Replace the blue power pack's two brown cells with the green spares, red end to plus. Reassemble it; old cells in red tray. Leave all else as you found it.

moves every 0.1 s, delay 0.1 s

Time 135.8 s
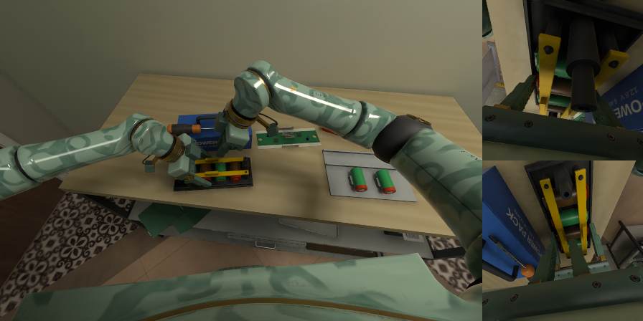C557 R481608325458591497508500400022e572570306 L474625319551586506492498600082e388565276

R485521500
R491516502
R496514502
R499510502
hold
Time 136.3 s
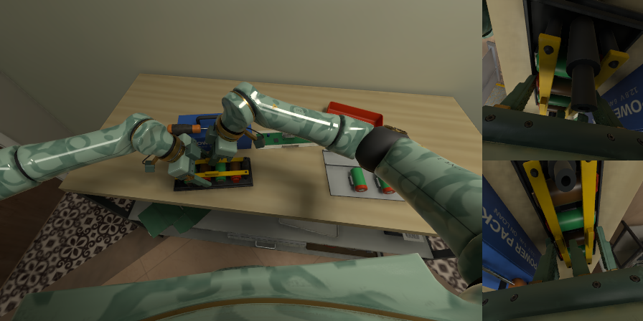C557 R477616324458591497508500400022e568574305 L474625319551586506492498600082e388565276

hold
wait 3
R499501503
R499502504
hold
hold
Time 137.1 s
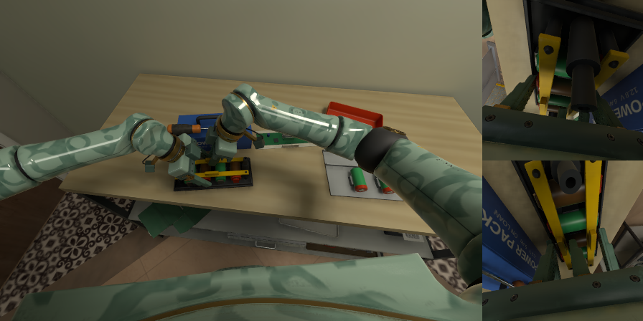C557 R477617325458591497508500400022e568574304 L474625319551586506492498600082e388565276

R500500502500500500478
hold
hold
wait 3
R500495502
R500490501
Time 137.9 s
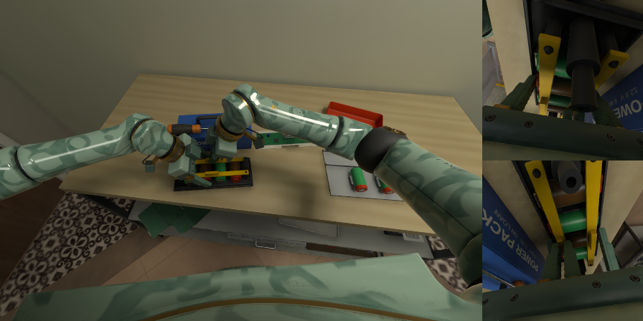C557 R476616325458590497508500400007e568574305 L474625319551586506492498600082e388565276

R500487501
R500489502
hold
R500499502
hold
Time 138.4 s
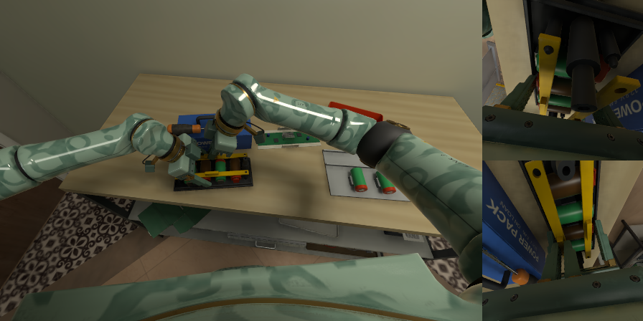C557 R477611325458591497508500400007e568571306 L474625319551586506492498600082e388565276

hold
R509498502
R520494503
R531491505
R539488505
R545485505499499500500
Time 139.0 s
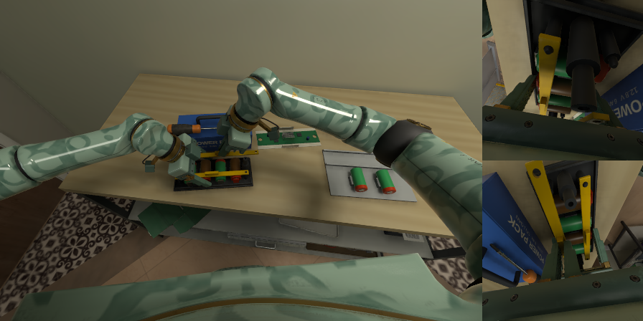C557 R487608326457590497508501400007e576570305 L474625319551586506492498600082e388565276

R549484506499497499500
R553490506499493499500
R557498506499490500500
R559502506499490500500
R557504505500490499500
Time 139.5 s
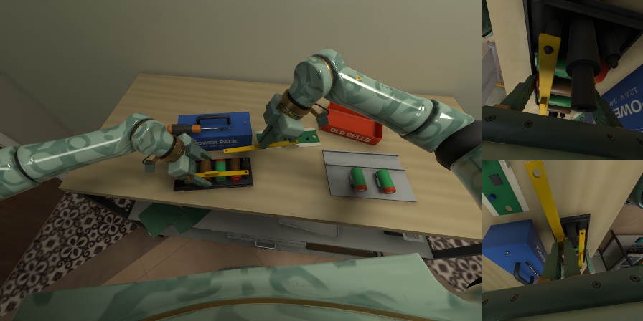C557 R519602329458590492521500402007e603562296 L474625319551586506492498600082e387565276

R547514505500491499500
R535526504499493500500
R522539504499496500500
R512546503500498499500
R504539502
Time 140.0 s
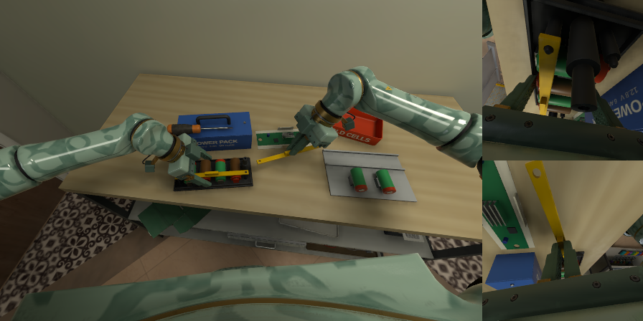C557 R536615330459590487531500405007e611562289 L474625319551586506492498600082e387565276

R501528502
R500520502500500500500
R500514502
hold
R500504501
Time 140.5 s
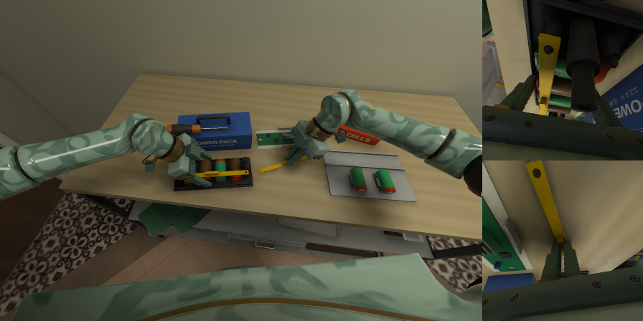C557 R537627330460591487532500405007e610568288 L474625319551586506492498600082e388565276

hold
hold
R500502501500500500515
hold
R500501502
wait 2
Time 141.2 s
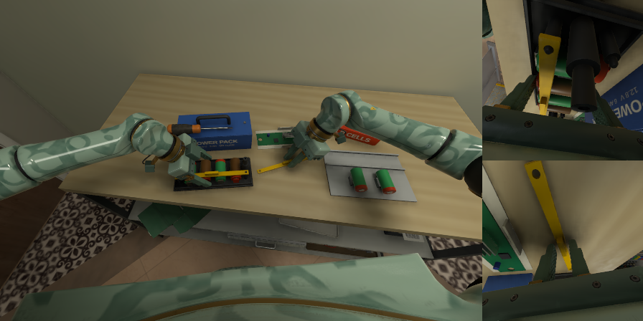C557 R537627330460591487532501405022e610568287 L474625319551586506492498600082e387565276

hold
R498490501
R495479500
R481472496499503499500
R464469491499505499500
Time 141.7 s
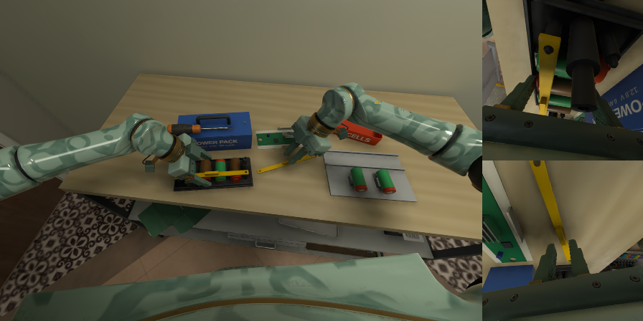C557 R535621329460591488531501405022e610566288 L474625319551586506492498600082e387565276

R455467488500506500500
R452469487500507500500
R448476486499507500500
R444484485499508501500
R445490485500508501500
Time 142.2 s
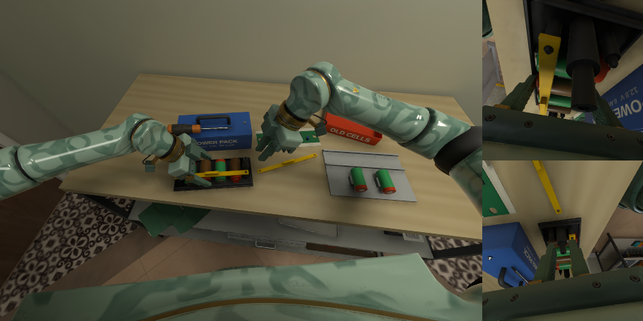C557 R508604321459591492518500402022e599566298 L474625319551586506492498600082e388565276

R450494486500507501500
R462496490500505501500
R476498494500503500500
R488499498
hold
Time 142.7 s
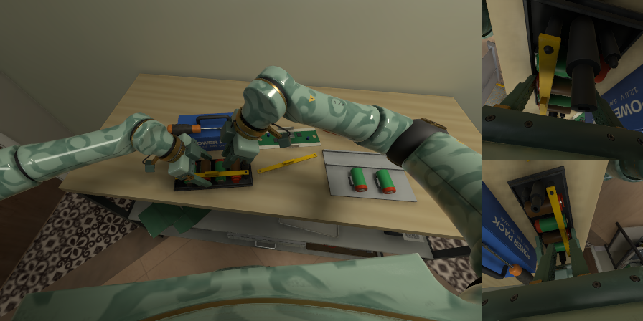C557 R488601314458591497509501400022e580569305 L474625319551586506492498600082e388565276

R500501502499500501500
hold
R499502502
R495507502
R490513501
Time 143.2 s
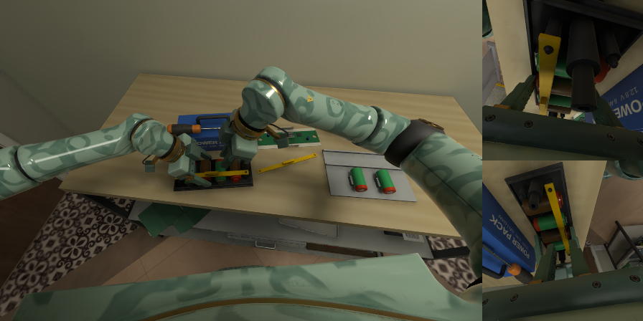C557 R487602314457590497509500400022e580569305 L474625319551586506492498600082e387565276

R484520501
R480525500
R483524501
R488520501
R494516501
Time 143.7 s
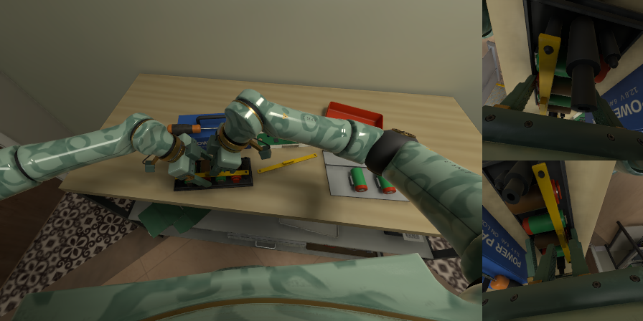C557 R479613313458590496509500400022e572575303 L474625319551586506492498600082e388565276

R498513502
R500507502
hold
hold
hold
R500501501500500500478
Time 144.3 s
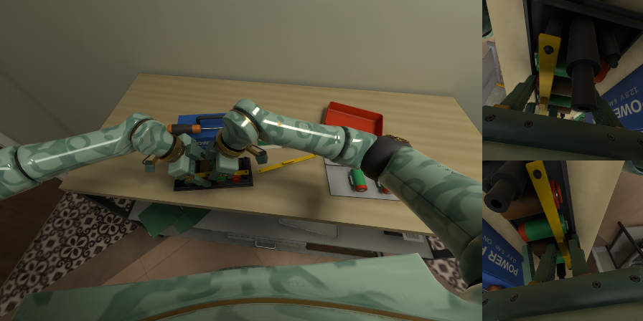C557 R478617313457590497509500400022e571577302 L474625319551586506492498600082e388565276

hold
hold
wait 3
R500495501
R500490501
R500487502
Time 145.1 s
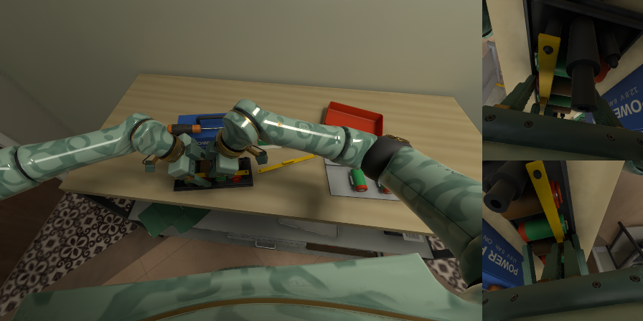C557 R478616313457590497508501400007e571577302 L474625319551586506492498600082e388565276

R499489502
R499494502
hold
hold
R510498503
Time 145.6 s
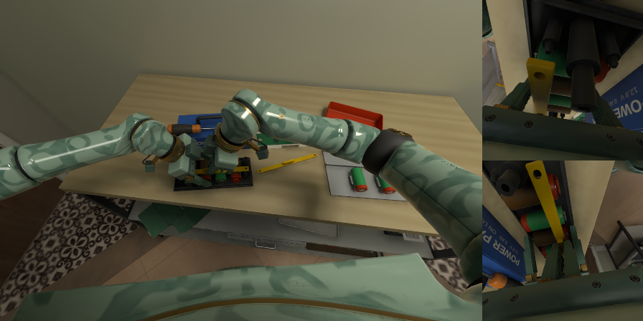C557 R477611313458590497509500400007e571575304 L474625319551586506492498600082e388565276

R522494504
R533490504
R542488505
R551486505
R556487504499498499500e550482485
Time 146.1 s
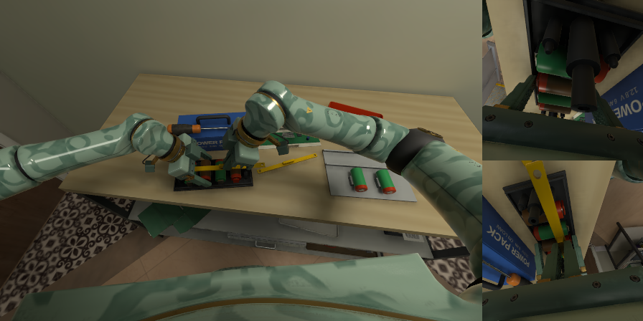C557 R491607315457590497508501400007e584572302 L474625319551586506492498600082e388565276

R558495498499494499500
R556506492499489499500
R551523490499488499500
R545536491499489500500
R535540493499491500500
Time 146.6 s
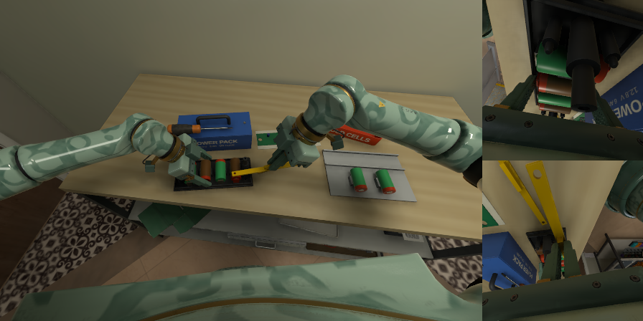C557 R521608312459591491522500402007e610565289 L474625319551586506492498600082e388565276

R524537496500493499500 L500517499
R513528499 L500510499499500501500
R506520500500499500500 L501502499
R502514500 L504495500e502494506
R500511499 L508490500500500502500
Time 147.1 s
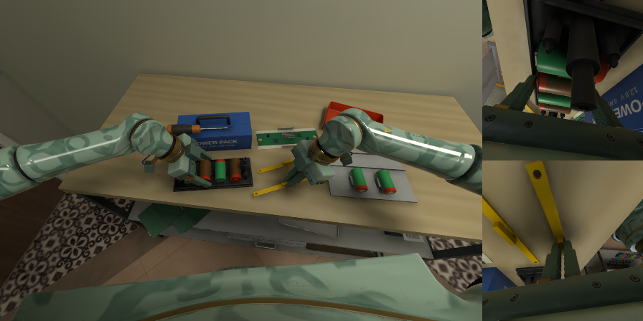C557 R533625309460590486532500405007e617568278 L475624318551586505492499600082e388563276

R500506499 L514491500500500504500
L516496500499500506500
R500504500 L510500501
hold
L500500500
